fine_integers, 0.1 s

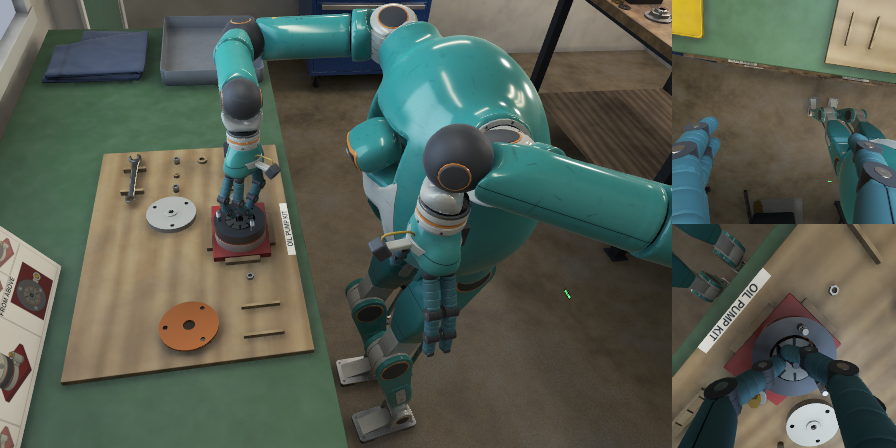R 403 -8 99, 2 8 -100, 76 65 7, 7, tips 0 -7 145, 12 5 146, -12 31 147. L 233 399 265, 1 0 -100, 0 -100 0, 126, tips 0 75 145, 12 -74 147, -12 -74 147. Base. Camera 498 779 822, -25 -67 -69, -96 28 7
40285,-826,9923,-12965,-28390,-1291,750,0,-657,14475,1151,493,14592,-1152,3112,14658,23307,39884,26491,-31382,7,-163,12610,0,7514,14545,1151,-7405,14655,-1152,-7405,14655,0,0,0

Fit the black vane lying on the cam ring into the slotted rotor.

40276,-824,9438,-12934,-28301,-1238,0,0,-331,14322,1152,100,14452,-1152,3069,14697,23306,39887,26488,-31383,7,-163,12610,0,7515,14544,1151,-7405,14655,-1152,-7405,14655,0,5,0
